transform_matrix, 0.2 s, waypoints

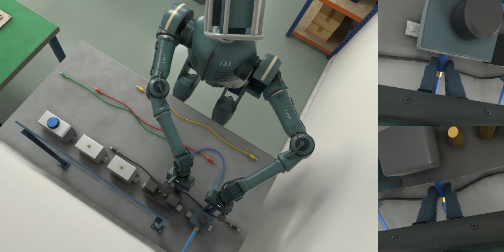R 586 164 53, 36 19 -91, 0 -98 -20, 14. L 585 310 52, 41 -18 -90, 0 -98 20, 14. Base. Camera 789 195 1392, -34 -11 -94, -53 85 9
right matrix: 0.933 0.005 0.361 0.586 -0.067 -0.980 0.187 0.164 0.354 -0.199 -0.914 0.053; gripper: 0.014
left matrix: 0.914 -0.003 0.406 0.585 0.079 -0.980 -0.184 0.310 0.398 0.200 -0.895 0.052; gripper: 0.014
base: 0.000 0.000 0.000

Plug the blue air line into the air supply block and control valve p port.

right matrix: 0.929 0.006 0.370 0.597 -0.069 -0.979 0.189 0.164 0.364 -0.201 -0.909 0.052; gripper: 0.000
left matrix: 0.908 -0.005 0.419 0.597 0.080 -0.979 -0.186 0.310 0.411 0.202 -0.889 0.052; gripper: 0.000
